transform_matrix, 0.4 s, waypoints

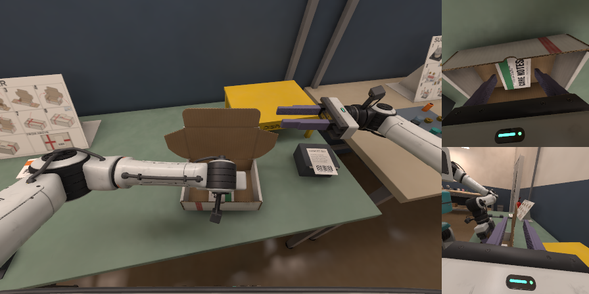R 515 -175 271, 1 100 0, 100 -1 -2, 45. L 431 -2 37, 41 0 -91, 0 100 0, 106. Base. Head 0 50. Camera 147 0 578, 64 0 -76, 0 -100 0
right matrix: 0.016 1.000 0.010 0.515 0.000 -0.010 1.000 -0.175 1.000 -0.016 0.000 0.271; gripper: 0.045
left matrix: -0.913 0.004 0.409 0.431 0.002 1.000 -0.004 -0.002 -0.409 -0.003 -0.913 0.037; gripper: 0.106
base: 0.000 0.000 0.000
head: -0.001 0.870

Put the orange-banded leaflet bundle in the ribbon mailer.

left matrix: -0.914 -0.004 0.405 0.431 -0.005 1.000 -0.002 0.000 -0.405 -0.004 -0.914 0.107
head: -0.003 0.869
